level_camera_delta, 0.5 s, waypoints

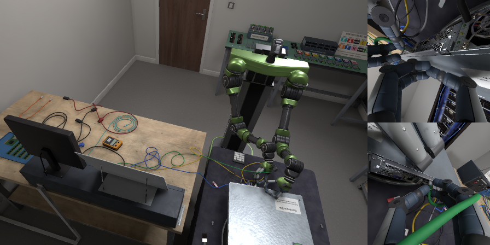R 569 1170 679, -55 37 -75, -72 -67 19, 3, tips 0 -7 144, 12 16 146, -12 9 145. L 591 1160 610, -77 62 -14, 42 33 -85, 0, tips 0 4 129, 12 -5 127, -12 -4 131. Base. Camera 2107, 6 70 71, 100 -8 0

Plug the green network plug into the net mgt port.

R499501496500500500497t500516491i500500500m500479489 L500511501501500500500t500500500i500501502m500500499 B500500500
